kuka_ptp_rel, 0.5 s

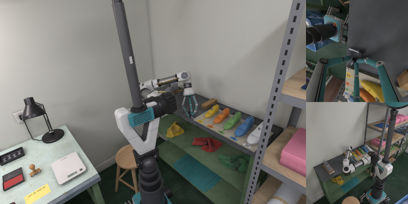R joints 89 -6 76 136 62 95 145, 176 -480 1, -43 15 -89, -17 -98 -9, 13, tips 0 -29 200, 5 2 199, -5 1 198. Torso joints 236. Base. Camera -764 304 813, 78 -39 -49, -49 -87 -9

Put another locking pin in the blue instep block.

GRIP(0.0)
SET_thumb({thumb_x 0.0, thumb_y 12.5, thumb_z 0.2})
